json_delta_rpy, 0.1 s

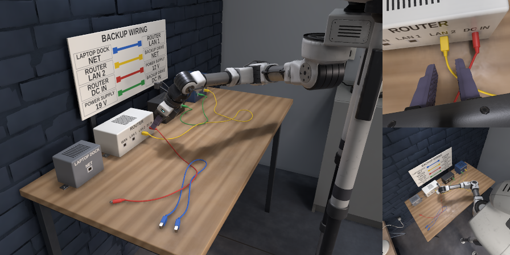R 804 85 91, 57 7 -82, 11 -99 -1, 26. Base. Camera 175 995 597, 42 -80 -43, -89 -46 -1

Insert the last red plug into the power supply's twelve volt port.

{"arm": {"position": {"x": -10.6, "y": 22.8, "z": 1.1}, "rotation": {"roll": -0.1, "pitch": 0.0, "yaw": 2.1}}}
